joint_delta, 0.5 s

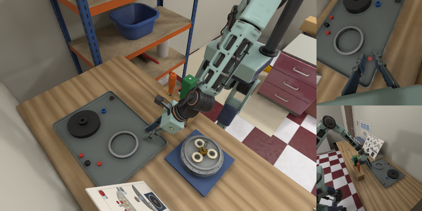R joints -34 47 -21 102 -41 29 -71, 602 21 31, 34 -47 -81, -80 -60 1, 26. Torso joints 375. Base. Camera 874 339 697, -46 -45 -77, -72 69 2

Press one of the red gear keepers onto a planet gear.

R500499500501500500500475
